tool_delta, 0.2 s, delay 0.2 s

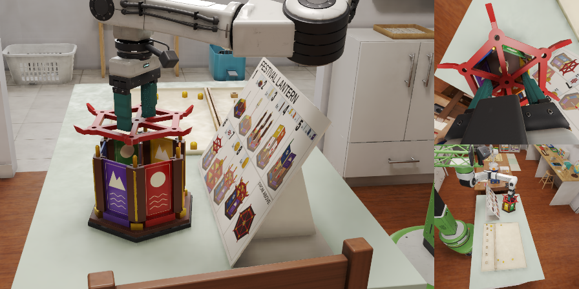R -145 362 968, 0 100 0, 48 0 88, 67. Base. Camera 557, 1 39 92, 100 -2 0

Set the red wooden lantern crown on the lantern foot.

R483486510500500500461 B500500500
